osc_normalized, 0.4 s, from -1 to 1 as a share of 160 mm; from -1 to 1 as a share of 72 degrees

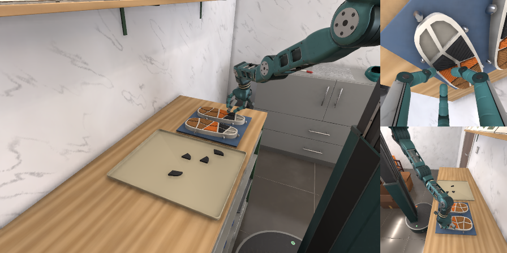R 305 -546 61, 39 -16 -90, 92 10 38, 36, tips 0 -26 152, 23 13 153, -22 13 153. Base. Camera 416 602 622, 9 -85 -51, -99 -11 1

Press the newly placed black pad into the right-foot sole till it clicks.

[-0.015, -0.008, 0.067, 0.000, 0.000, 0.000, 0.47, 0.000, -0.018, 0.000, 0.010, 0.009, 0.000, -0.019, 0.007, 0.000, 0.000, 0.000, 0.000]
